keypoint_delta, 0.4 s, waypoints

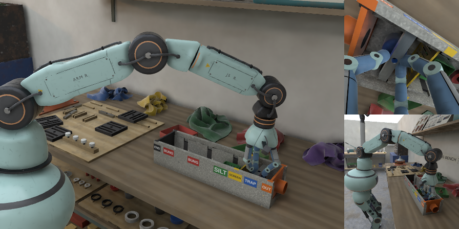R 266 538 906, -4 100 3, -81 -5 59, 12, tips 0 -29 145, 6 2 147, -6 2 146. Base. Camera 616, 1 37 93, 100 -2 0

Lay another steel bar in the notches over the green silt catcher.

R500500500508500494493499505t500493501i503503500m498503500 B500500500
